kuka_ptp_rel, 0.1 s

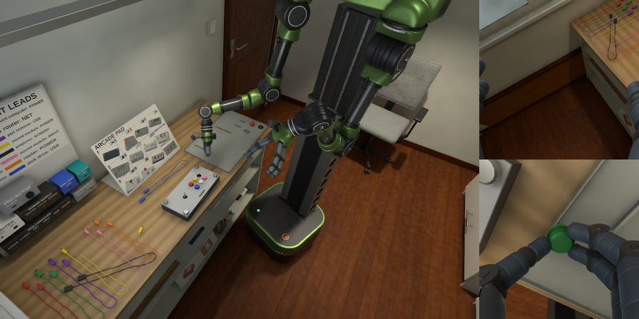R joints 26 1 79 40 -80 87, 450 -328 91, -1 0 -100, -50 -86 1, 14, tips 0 -15 145, 12 16 146, -12 15 147. L joints 0 8 133 34 -98 69, 597 165 522, 85 5 -53, -16 -93 -34, 126, tips 0 75 145, 12 -75 147, -12 -74 146. Torso joints 825. Base. Camera 1092 574 1184, -49 -50 -72, -76 65 7

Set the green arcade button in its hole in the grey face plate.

R: PTP_REL {A1 -2.67, A2 2.34, A3 -2.56, A4 -0.03, A5 1.89, A6 1.91}
R: GRIP(0.0)
